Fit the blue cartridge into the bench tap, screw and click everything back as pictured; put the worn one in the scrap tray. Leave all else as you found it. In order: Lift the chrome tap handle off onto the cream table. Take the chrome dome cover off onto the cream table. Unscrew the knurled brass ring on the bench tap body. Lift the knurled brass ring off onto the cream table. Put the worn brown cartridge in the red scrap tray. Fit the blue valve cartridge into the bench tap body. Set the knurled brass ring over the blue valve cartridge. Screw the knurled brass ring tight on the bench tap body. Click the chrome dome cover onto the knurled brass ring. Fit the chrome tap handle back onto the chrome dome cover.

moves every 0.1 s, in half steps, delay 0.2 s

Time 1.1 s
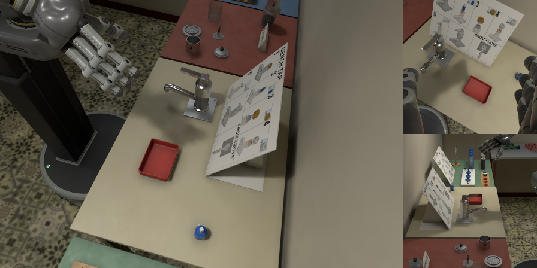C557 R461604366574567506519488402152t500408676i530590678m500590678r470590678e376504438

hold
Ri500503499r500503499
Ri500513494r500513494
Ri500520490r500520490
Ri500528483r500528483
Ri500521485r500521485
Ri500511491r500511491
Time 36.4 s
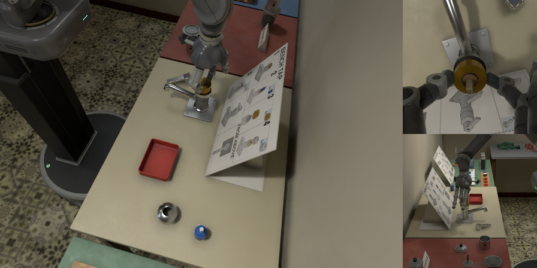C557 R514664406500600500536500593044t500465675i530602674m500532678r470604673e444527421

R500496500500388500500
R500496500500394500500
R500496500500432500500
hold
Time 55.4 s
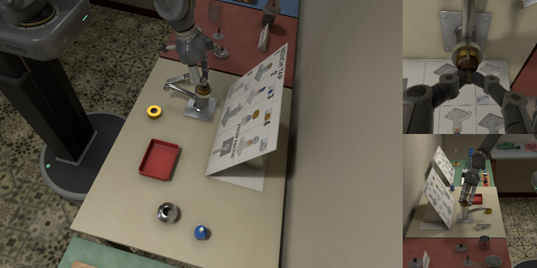C557 R514658406535594500523491597003t500485675i530614665m500510678r470616664e428517417

R496448491i500492505r500492505
R491448481498502499500i500492505r500492505e464480517
R475464455499510502500i500493504r500492505e468484511
R459484434501520504500r500493504
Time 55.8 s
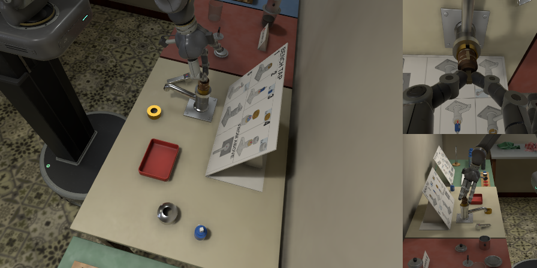C557 R513650405535594500523491597002t500485675i530605672m500510678r470606670e421513419

R449502417501528504500
R446512412499532502500i500498501
R448520412499534502500
R448524412499534502500
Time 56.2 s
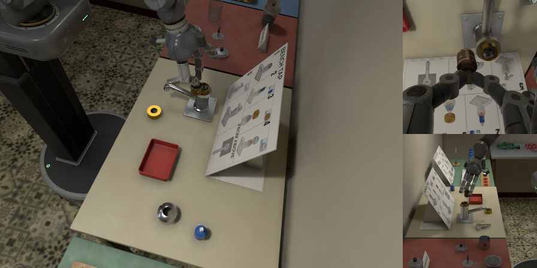C557 R504647390532594495539492592002t500485675i530599675m500510678r470599675e416511417

R448530412498534501500
R448532414498534499500i500498500r500498500
R447536416498534499500
R447540416498534499500i500498501r500498501
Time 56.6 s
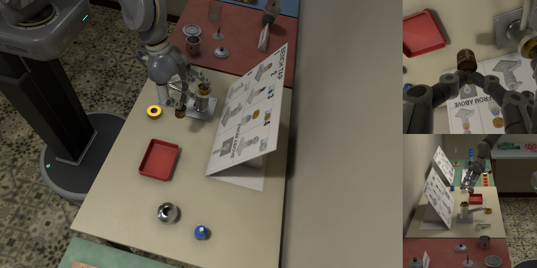C557 R492653370529595486562492578002t500485675i530598675m500510678r470598675e418513412

R454546422499530498500
R458554430499526498500
R472552452498518499500
R488544478
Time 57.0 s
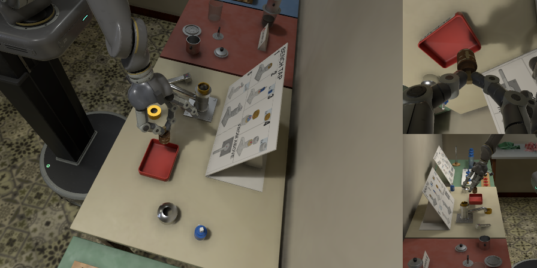C557 R480665350526594479580491559002t500485675i530596676m500510678r470596676e422517402

R495526496
R498508501
hold
hold
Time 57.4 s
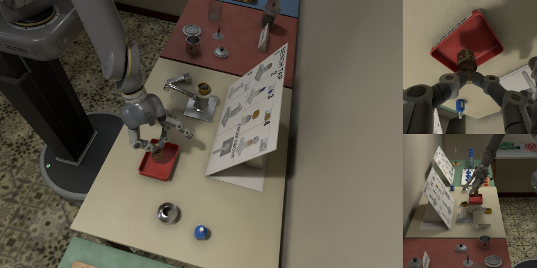C557 R478671347525594477582492557002t500485675i530595676m500510678r470596676e425521397

R502516501
R500530500
R500536500
R500534500t500518492m500470484r500499500
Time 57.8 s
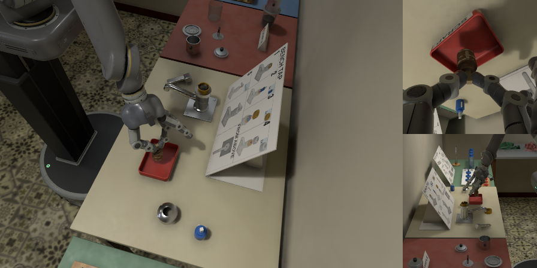C557 R478673347525594477582492557002t500485675i530596676m500510678r470596676e426523395

R499526502t500506498m500489496r500499500
R500516500t500499500m500501500r500501500
R500508500t500498500m500502500r500501500
Rt500497499m500503499
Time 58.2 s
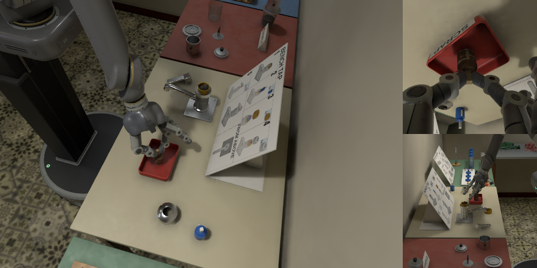C557 R478680347525594477582492557004t500484675i530596676m500511678r470595676e429526391

Rt500496500m500503500
Rt500489500i500514492m500512500r500514492
Rt500491501i500517490m500510500r500521487
Rt500496501i500516490r500520487
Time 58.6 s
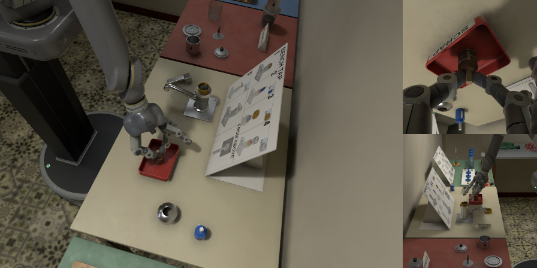C557 R478681347525594477582492557015t500479675i530598675m500516678r470599675e429526391

Ri500516489r500514489
Rt500501500i500513490r500509492
R500496500i500509493r500507495
R500480500i500503497
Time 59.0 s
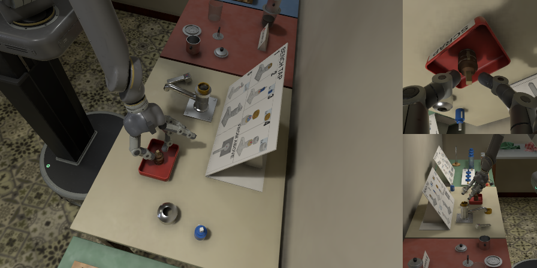C557 R478681347525594477582492557026t500474676i530621660m500524678r470620660e429526391

R501460498i500504496
R509444484500502500500i500503497
R521438464500506500500i500504496
R536448442500510500500i500505496
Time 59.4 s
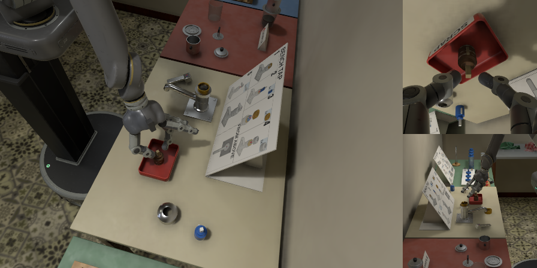C557 R479673346525594477582492556026t500474676i530621660m500524678r470624657e426522396

R544462425500512500500e531514509
R549476416500514500500i500503497
R550484414500514500500
R548490414498512499500
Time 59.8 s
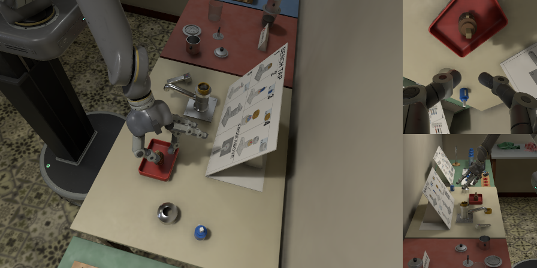C557 R487664333524594475586491550026t500475676i530625657m500524678r470624657e431524398

R550494414498512499500
R550500414498514499500
R552504413499514498500
R552510415499514498500
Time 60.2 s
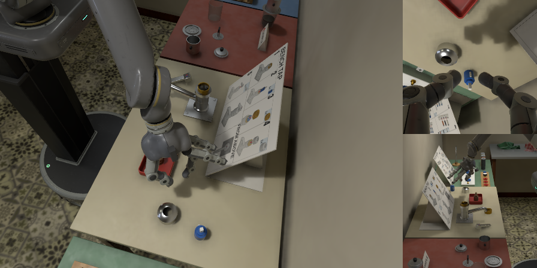C557 R498662313521594473591491541026t500475676i530625656m500524678r470624657e440535392

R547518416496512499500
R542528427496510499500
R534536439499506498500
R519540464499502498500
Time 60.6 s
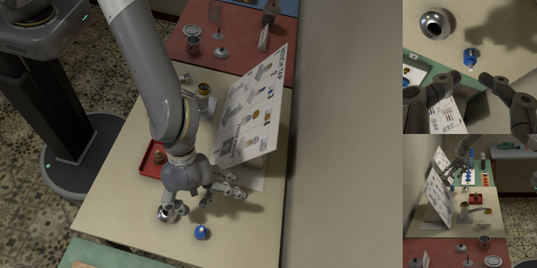C557 R509665295518594470595492532026t500475676i530625656m500524678r470624657e449551383

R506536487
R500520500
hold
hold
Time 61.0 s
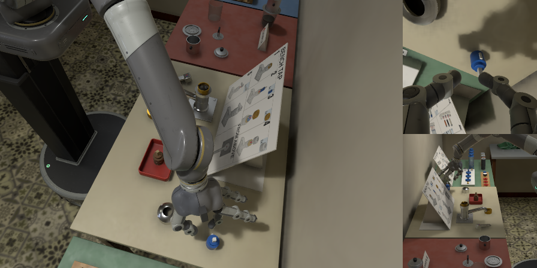C557 R513673288518594470595491530026t500475676i530625656m500524678r470624657e451559379

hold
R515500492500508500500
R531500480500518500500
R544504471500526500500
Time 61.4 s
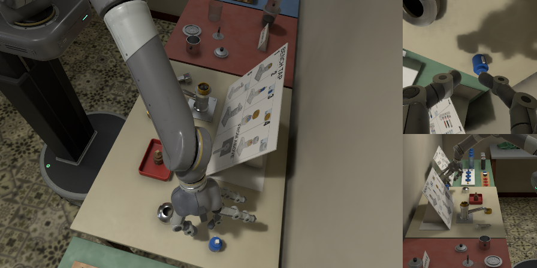C557 R513673288518593469595491529026t500474676i530625656m500524678r470624657e452560379

R546508470498528499500
R535516481498520499500
R517524490
R506530495498502499500
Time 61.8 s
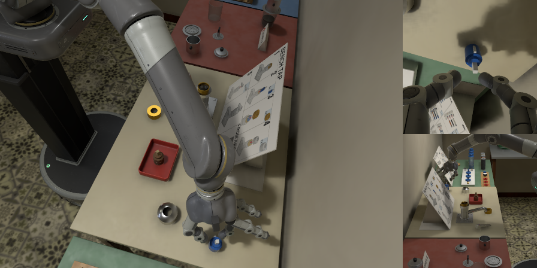C557 R522675282512593467599491511026t500475676i530625656m500524678r470624657e458575378

R501530498
R500520500
hold
hold
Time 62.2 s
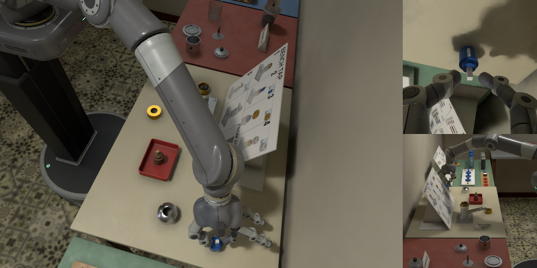C557 R523681281511593466599491508026t500475676i530625656m500524678r470624657e459580377

hold
hold
R500500500t500505500m500495500
R500502500
Rt500505500m500495500
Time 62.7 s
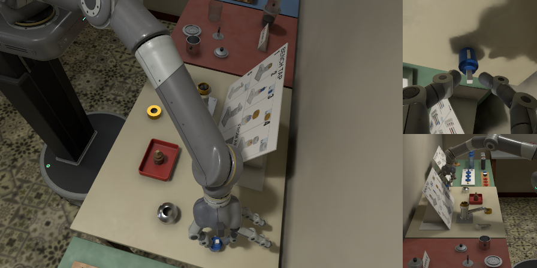C557 R523681281511593466599491508026t500475676i530625656m500524678r470624657e459580377

Rt500505500m500495500
Rt500505500m500495500
Rt500505500m500495500
Rt500505500m500495500
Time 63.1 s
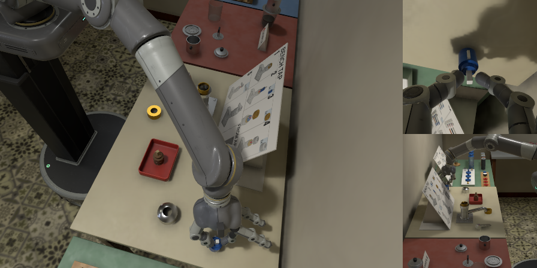C557 R523681281511593466599491508012t500481676i530625656m500516678r470624657e459580377

Rt500505500m500495500
Rt500501499i500499501m500498499
Rt500509496i500496504m500485493r500497503
Rt500518491i500493506m500471484r500493506
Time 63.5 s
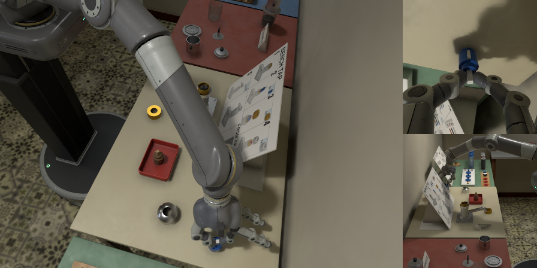C557 R523681281511593466599491508006t500485676i530625656m500514679r470624657e459580377

R500496500t500525487i500493506m500463478r500493506
R500480500i500492506r500492506
R497462503i500492506r500492506
R479452517i500492506m500463478r500492506
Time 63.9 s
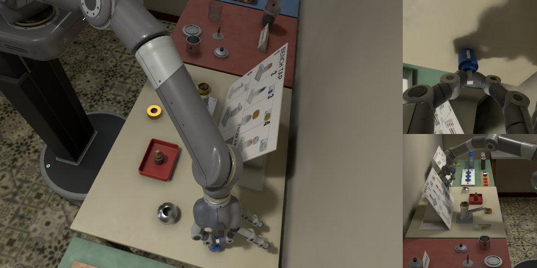C557 R523681281511593466599491508002t500486675i530618662m500512677r470618663e459579377

R459450534502498501500i500492505r500492505e491416537
R445450553502494501500i500492505r500492505
R437456565501490502500i500492505
R439464576503486503500i500492504r500494504
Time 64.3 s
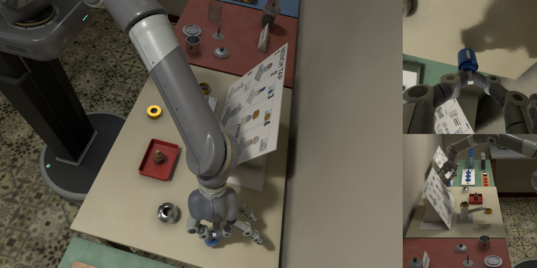C557 R517671286512593466599490510002t500486675i530608670m500512677r470608670e456561385

R443466581505484504500
R453468591505480504500
R462468595505476506500i500495502r500500499
R474470599505474506500
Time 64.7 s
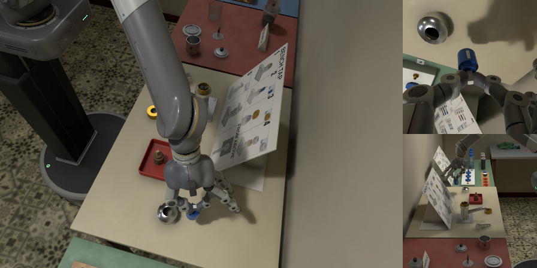C557 R503661306516594470597491523002t500486675i530599674m500512677r470601674e447539394

R486472600505474504500r500500499
R495474603505472504500r500496502
R506476604503470503500r500494503e469460543
R514478604503468503500e471468542
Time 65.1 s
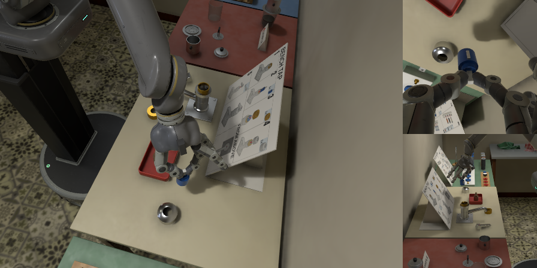C557 R499656326519595475591492540002t500486675i530595676m500512677r470601673e436526403

R523480602503466503500
R525480601504466501500
R527482601502466499500
R529484600502464499500
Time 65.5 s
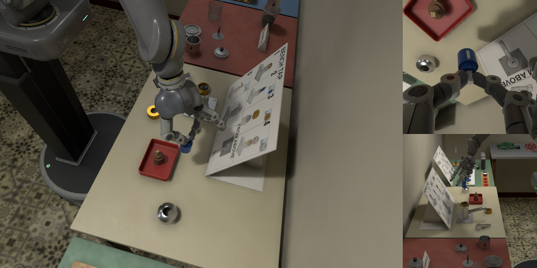C557 R503650352524595482576493564002t500486675i530595676m500512677r470596676e429519411

R531484601502462499500
R529486600501460498500
R527488601499460496500
R523492602500460494500
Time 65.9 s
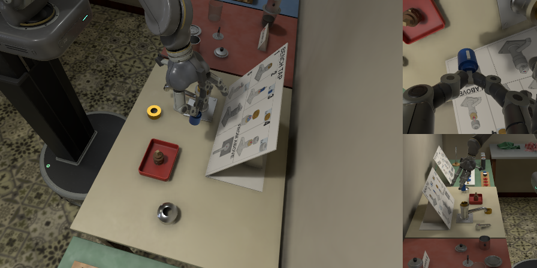C557 R509647374529595490555492583002t500486675i530595676m500512677r470596676e424515416

R519494601500460494500
R512500597499466496500
R505508591499476496500
R500518565501488496500
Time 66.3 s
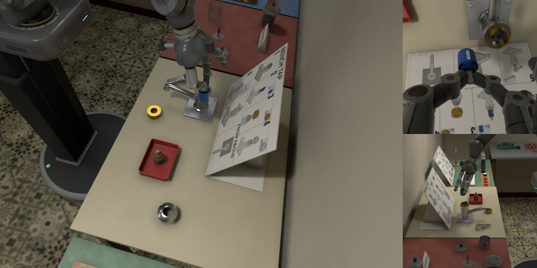C557 R514646397535594498528492596002t500486675i530595676m500512677r470596676e421513418

R499524531
R500518508
hold
hold
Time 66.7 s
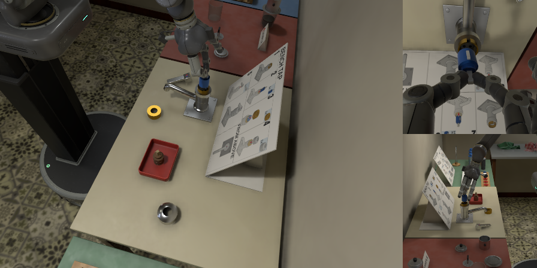C557 R514650406536593500522491597002t500486675i530595676m500512677r470596676e422514420

hold
hold
R501506498506498502500e507504491
R501510498512498503500e511508476
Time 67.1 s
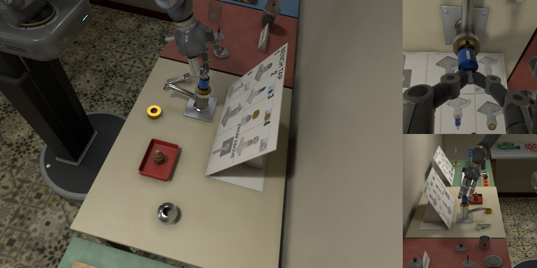C557 R514650406536593501523491597002t500486675i530595676m500512677r470596676e422514419

R501516496
R499520498
R499522502502500499500
R500522500
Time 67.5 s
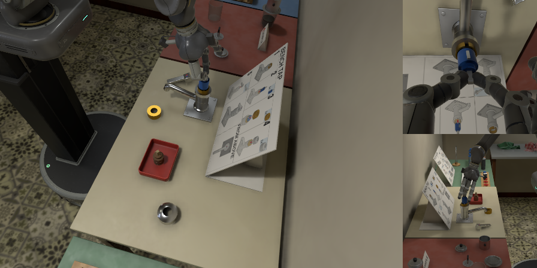C557 R514653406535594506522486597002t500486675i530595676m500512677r470596676e425515416

R499522498500500500500
R498520501
R499510502
hold
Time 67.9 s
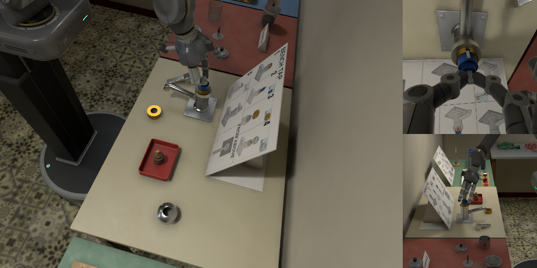C557 R514658406535594506522485596002t500486675i530595676m500512677r470596676e428517413

hold
R500502500
Rt500518492m500471485r500499500
Rt500506498m500490496
R500500500t500499500m500501500r500501500
